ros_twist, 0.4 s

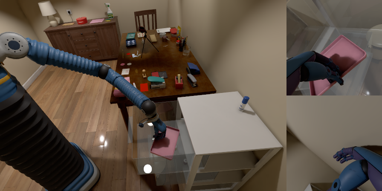R 812 -18 805, 28 95 -14, 94 -30 -15, 116, tips 15 -27 139, 23 111 142, 6 111 142, -11 111 137. L 680 575 251, -20 -16 -97, -92 -31 24, 1, tips 15 -34 144, 23 -49 142, 7 -50 142, -11 -50 137. Camera 1048 181 1103, -55 50 -67, 73 67 -10

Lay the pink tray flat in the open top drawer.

right_twist: {linear: {x: 0.000, y: 0.000, z: 0.000}, angular: {x: 0.00, y: 0.00, z: 0.00}}
right_gripper: {position: 0.116}
right_thumb: {thumb_x: 0.000, thumb_y: 0.000, thumb_z: 0.000}
right_index: {index_x: 0.000, index_y: 0.000, index_z: 0.000}
right_middle: {middle_x: 0.000, middle_y: 0.000, middle_z: 0.000}
right_ring: {ring_x: 0.000, ring_y: 0.000, ring_z: 0.000}
left_twist: {linear: {x: 0.000, y: 0.000, z: -0.016}, angular: {x: -0.03, y: 0.05, z: 0.00}}
left_gripper: {position: 0.001}
left_thumb: {thumb_x: -0.007, thumb_y: 0.065, thumb_z: 0.010}
left_index: {index_x: 0.009, index_y: -0.036, index_z: 0.015}
left_middle: {middle_x: 0.003, middle_y: -0.016, middle_z: 0.009}
left_ring: {ring_x: -0.001, ring_y: -0.010, ring_z: 0.003}
